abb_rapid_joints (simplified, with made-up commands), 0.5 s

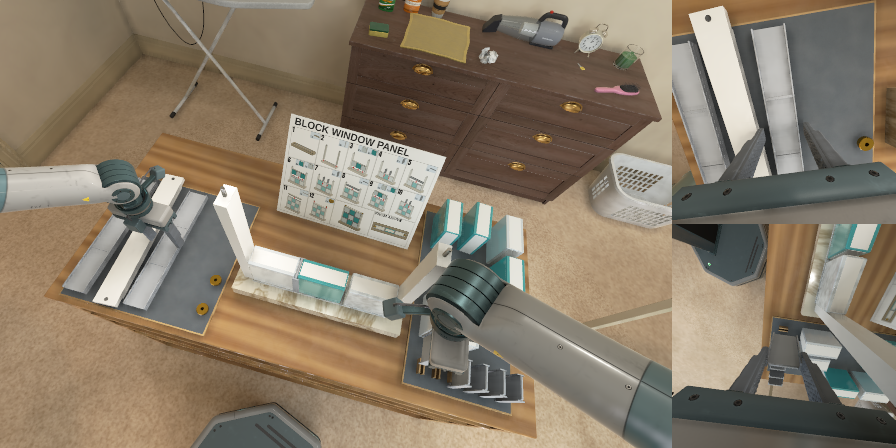R joints 115 22 -114 111 -79 82 -28, 556 -123 271, 9 -23 -97, 94 34 0, 56. L joints 96 83 -121 107 -97 65 -135, 443 564 55, 0 0 -100, 34 -94 0, 69. Torso joints 795. Base. Camera 339 32 878, 45 20 -87, 56 -82 10
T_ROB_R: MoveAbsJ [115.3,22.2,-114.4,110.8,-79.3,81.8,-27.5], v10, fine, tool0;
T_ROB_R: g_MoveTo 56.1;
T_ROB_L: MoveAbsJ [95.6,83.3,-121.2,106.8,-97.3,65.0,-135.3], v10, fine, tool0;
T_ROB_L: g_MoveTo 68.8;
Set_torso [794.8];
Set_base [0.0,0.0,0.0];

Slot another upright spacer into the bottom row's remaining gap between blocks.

T_ROB_R: MoveAbsJ [114.6,6.0,-108.6,101.5,-73.5,83.7,-20.7], v300, fine, tool0;
T_ROB_R: g_MoveTo 46.2;
T_ROB_L: MoveAbsJ [95.6,83.3,-121.2,106.9,-97.4,65.1,-135.2], v10, fine, tool0;
Set_base [0.0,0.1,0.0];
